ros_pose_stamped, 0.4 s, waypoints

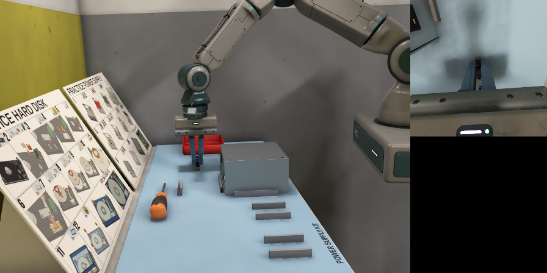R 608 42 42, 0 0 -100, 99 17 0, 8. Base. Camera 422 1097 369, 15 -96 -24, -99 -14 -3
pose: {position: {x: 0.6079, y: 0.0415, z: 0.0423}, orientation: {x: -0.644, y: -0.765, z: 0.000, w: 0.002}}
gripper: {position: 0.0078}
base: {forward: 0.0000, left: 0.0000, turn_left: 0.000}

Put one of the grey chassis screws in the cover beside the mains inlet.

pose: {position: {x: 0.6004, y: 0.0459, z: 0.0790}, orientation: {x: -0.506, y: -0.862, z: 0.000, w: 0.002}}
gripper: {position: 0.0002}
